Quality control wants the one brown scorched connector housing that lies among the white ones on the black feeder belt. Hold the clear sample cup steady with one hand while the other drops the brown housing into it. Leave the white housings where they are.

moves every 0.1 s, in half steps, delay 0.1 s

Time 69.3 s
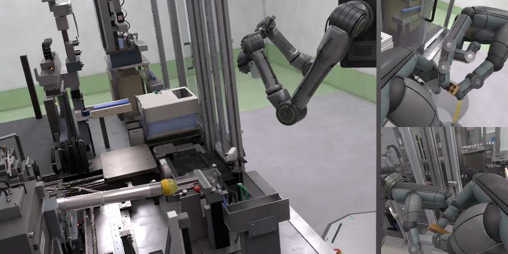C520 R562615789503564423406476476002t519541648i520568649m508554575r488551567l474550561e640650824 L563627788549567555575500434060t518485648i525408649m505407649r485410645l467411630e586662704

Rt499492499i498509500m500498508r500497506l501498506
Rt499495500m500498509r500495506l500498504
Rr500498506l501498505
Rr500500505l501499504
Rm500500503r500501504l501498503
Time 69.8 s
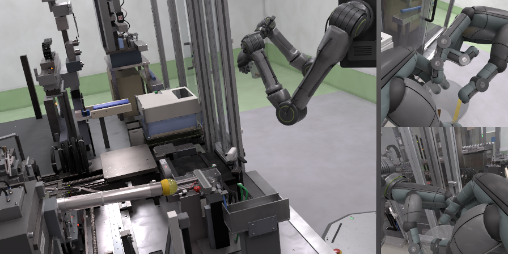C520 R562615789503564423406476476014t518533648i519578649m508552585r488548575l474547567e640650824 L563627788549567555575500434060t518485648i525408649m505407649r485410645l467411630e586662704

Rl500500502
hold
Rm499500502l500500501
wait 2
R504480508 L502512492
R505464518 L502526484498500502500
R509446536 L503542470498498502500
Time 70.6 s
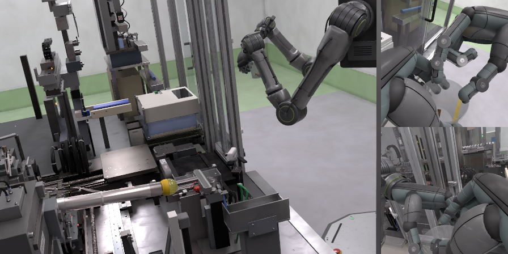C520 R562615789503564423406476476014t518533648i519578649m507552588r488548578l474546571e640650824 L563627787549567555575500434060t518485648i525408649m505407649r485410645l467411630e586663704

R514442552 L505546460500496502500
R520438573 L504552444500494500500
R521434585 L504554432500492500500
R523432591 L501560416500490500500
R521434589 L501562404500488500500
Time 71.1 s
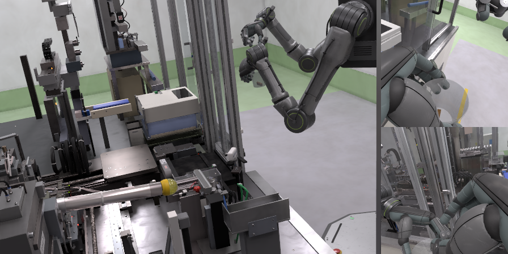C520 R565603801503564423406476477014t518533648i519578649m507552589r488548578l474546571e641641841 L563637778547568556577500436060t518485648i525408649m505407649r485410645l467411630e592669691

R522440579 L497566392500484500500
R518448569 L497564384500482498500
R516458557 L496564378500480498500
R513468544 L494562376500478498500
R509480526 L492560376500474500500
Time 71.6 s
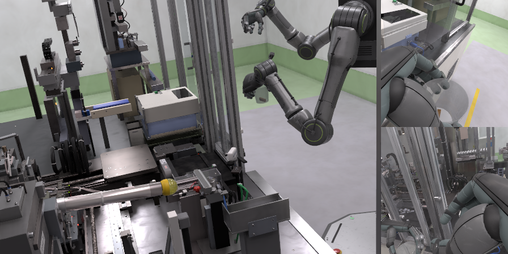C520 R569591818503564423406476477014t518533648i519578649m507552589r488548578l474546571e645628860 L562651756540568561584500446060t518485648i525408649m505407649r485410645l467411630e602672658

R506490512 L490556376498472500500
L490554374498468500500
L492550372498466500500
L494548370500462500500
L496544370500460500500
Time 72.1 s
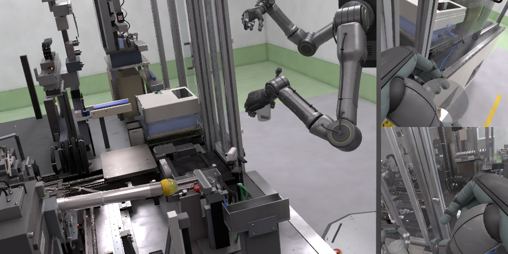C520 R569589821503564423406476476014t518533648i519578649m507552589r488548578l474546571e647626863 L559663730527568568593499464060t518485648i525408649m505407649r485410645l467411630e617662621

L498540370500458500500
L500536370498456500500
L502532370498454500500
L502528370498452502500
L504526370500452502500
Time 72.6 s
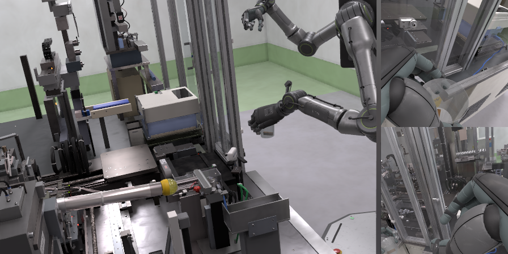C520 R569589821503564423406476476014t518533648i519578649m507552589r488548578l474546571e647626863 L556672702506569573600498494060t518485648i525408649m505407649r485410645l467411630e634643594

L506524370500452502500
L506522370500452500500
L506520370498452500500
L504518372498450500500
L504518372498450502500
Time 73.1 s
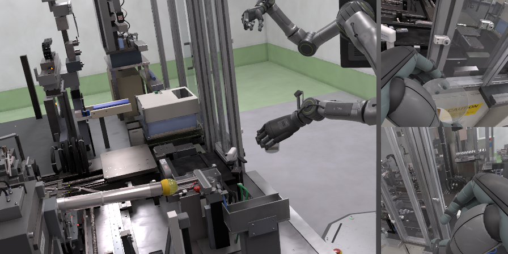C520 R569589821503564423406476476014t518533648i519578649m507552589r488548578l474546571e646626863 L556677674481569570596498527060t518485648i525408649m505407649r485410645l467411630e648624581

L500516370498450502500
L498516370498450502500
L492514370498450502500
L488516372498450502500
L482516371498450502500
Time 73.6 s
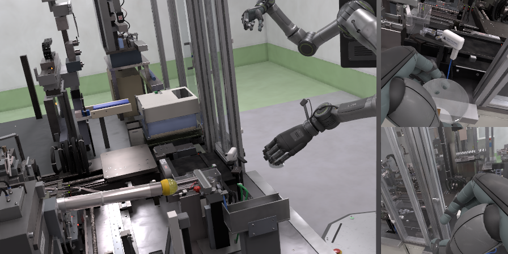C520 R569589821503564423406476476014t518533648i519578649m507552589r488548578l474546571e646626863 L555681646459570559581498558060t518485648i525408649m505407649r485410645l467411630e654611575

L476516373498450502500
L466516377498450502500
L456518383498450500500
L443518394498450500500
L433520406498454500500
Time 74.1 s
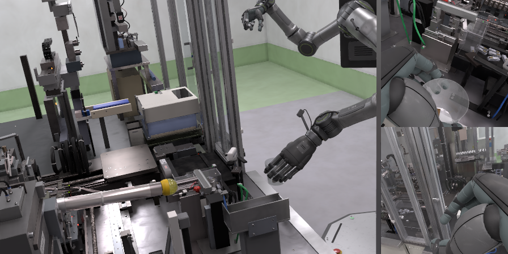C520 R569589821503564423406476476014t518533648i519578649m507552589r488548578l474546571e646626863 L548685619442570541557499582060t518485648i525408649m505407649r485410645l467411630e651605573

L424522424498458502500
L422522442498464502500
L427524464498470500500
L433524480498476500500
L444524494498482500500
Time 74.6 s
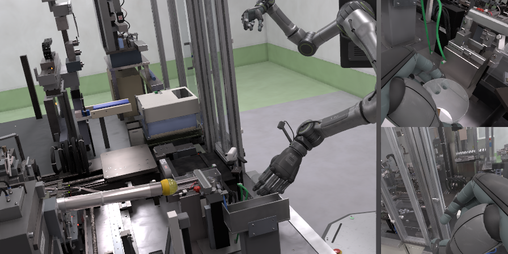C520 R569589821503564423406476476014t518533648i519578649m507552589r488548578l474546571e646626863 L532690602433570523532499595060t518485648i525408649m505407649r485410645l467411630e639613575

L454524503
L470522507500492500500
L482518509
L492510508
hold
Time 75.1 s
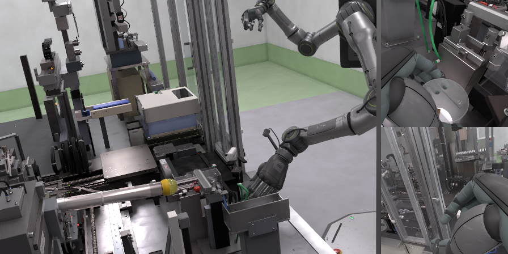C520 R569589821503564423406476476014t518533648i519578649m507552589r488548578l474546571e647626863 L523696602431571517523500597060t518485648i525408649m505407649r485410645l467411630e634625581

hold
Lt499486499i500504500m500507498r500503499
hold
hold
hold
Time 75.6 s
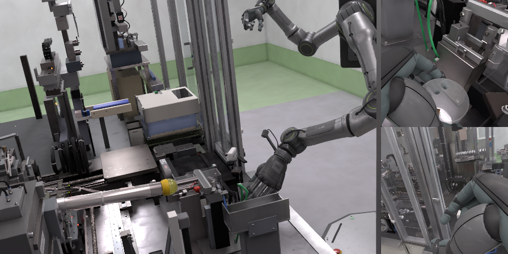C520 R569589821503564423406476476014t518533648i519578649m507552589r488548578l474546571e647626863 L522696603431571516523500597060t518485648i525408649m505407649r485410644l467411630e633626582

hold
R506498502
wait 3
L502496500
hold
Lt499493500i500502500m500504500r500501500
L504496502t500501500i500501500m500501500r500501500
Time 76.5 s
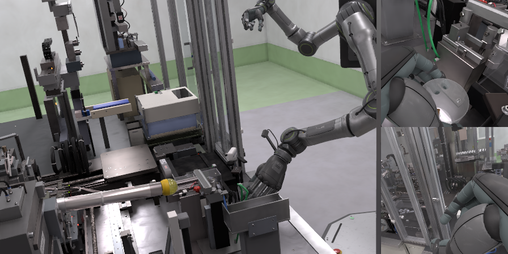C520 R570589821503564423406476476014t518533648i519578649m507552589r488548578l474546571e647626863 L522696602431571516523500597060t518485648i525408650m505407649r485410644l467411630e633626582

Li500499500m500499500r500499500l500499500
Lr500499500
Lt500499500i500498500m500499500r500498500l500498500
Lt500501500m500499500r500498500l500498500
Lt500504500i500495500m500495500r500495500l500494500
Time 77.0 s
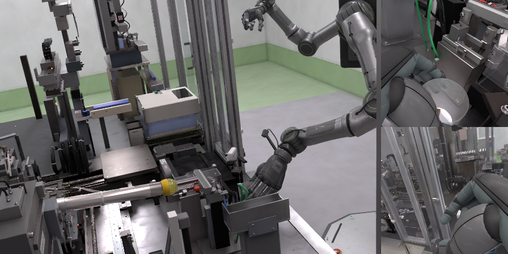C520 R570589821503564423406476476014t518533648i519578649m507552589r488548578l474546571e647626863 L522696603431571516523500597065t518488648i525406650m505405649r485409645l467409630e633626582

Lt500507500i500490500m500491500r500488500l501492500
Lt500509500i500488500m500489500r500486500l500484499
Lt500509500i500488500m500490500r500486500l500485498
Lt500509500i500490500m500490500r500488500l500487496
Lt500510500i500490500m500490500r500489500l500490496
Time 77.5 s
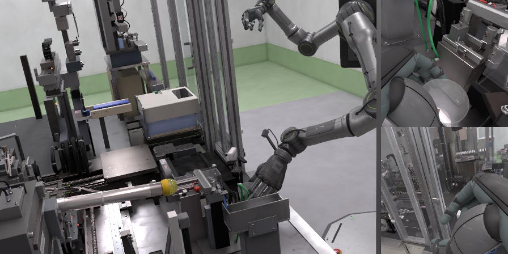C520 R570589821503564423406476476014t518533648i519578649m507552589r488548578l474546571e647626863 L522696603431571516523500597089t518499648i525391650m504391649r485391645l467390629e633626582

hold
Lt500503500m500496500
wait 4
L504496500
hold
L508492498
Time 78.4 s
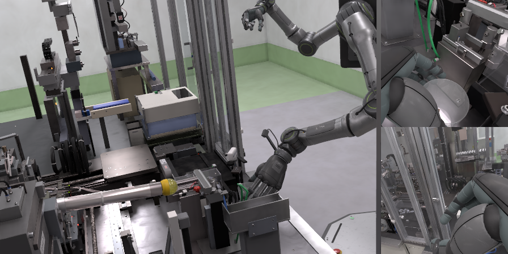C520 R570589821503564423406476476014t518533648i519578649m507552589r488548578l474546571e647626863 L522696603431571516523500597106t518507648i525383650m504383649r485382645l467383625e633626582

L514484496
L528472495
L540458493
L556446494
L570436498
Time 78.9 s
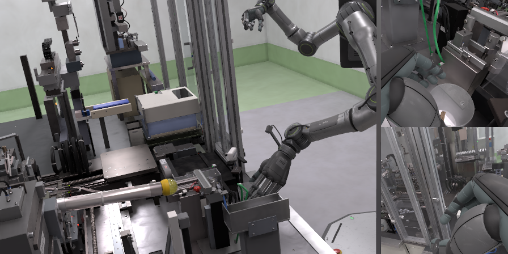C520 R569589821503564423406476476014t518533648i519578649m507552589r488548578l474546571e647626863 L527691602431571516523500597106t518507648i525383650m504383649r485382645l467383625e635621579

L580436510500502500500
L585440529500506500500
L583454547500508502500
L576468560500508502500
L564480562500506502500
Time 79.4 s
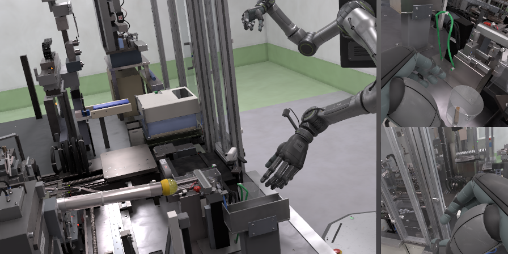C520 R570589821503564423406476476014t518533648i519578649m507552589r488548578l474546571e647626863 L543680606432571518525500597106t518507648i525383650m504383649r485382645l467383625e640604572

L550488558
L535492541500504500500
L519496525
hold
hold
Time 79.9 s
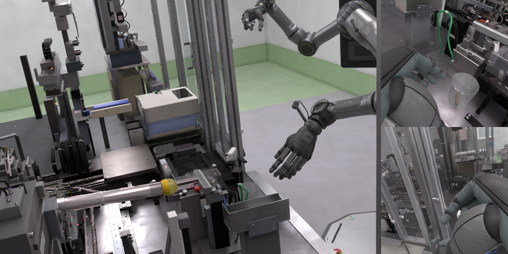C520 R570589821503564423406476476014t518533648i519578649m507552589r488548578l474546571e647626863 L551677616432571519528501596106t518507648i525383650m504383649r485382645l467383625e650611575

hold
hold
hold
hold
hold
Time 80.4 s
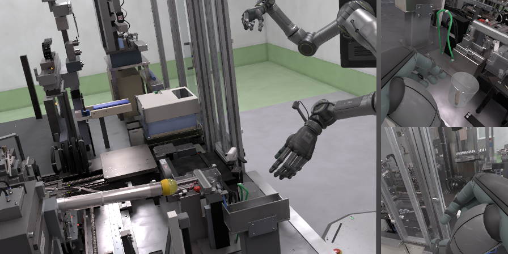C520 R570589821503564423406476476014t518533648i519578649m507552589r488548578l474546571e647626863 L552678616432571520528500596106t518507648i525383650m504383649r485382645l467383625e651611575

hold
hold
hold
hold
hold
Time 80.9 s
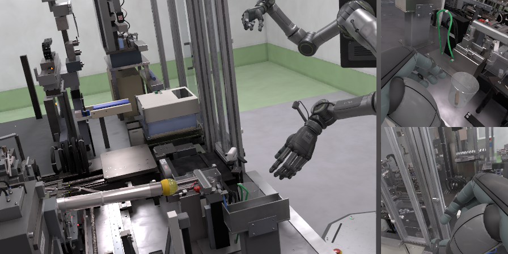C520 R570589821503564423406476476014t518533648i519578649m507552589r488548578l474546571e647626863 L552678616432571520528500596106t518507648i525383650m504383649r485382645l467383625e651611575

done
